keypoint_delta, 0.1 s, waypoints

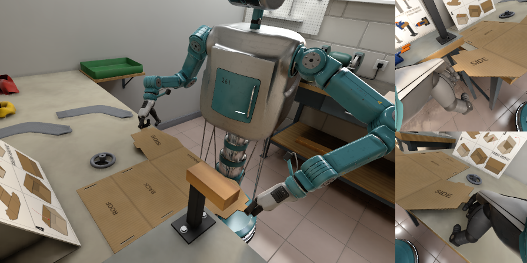R -161 560 909, 35 92 -16, -60 8 -80, 28, tips 16 17 106, 16 77 108, 6 44 74. L 236 556 481, -14 93 34, 84 -7 54, 27, tips 16 -18 106, 16 -76 108, 6 -44 74. Base. Camera 588, 5 52 85, 100 -9 0

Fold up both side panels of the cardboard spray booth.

R508471485498501493502500501t500499500i500500500m500500500 L493472517503498504496499498t500500500i500500500m500500500 B500500500
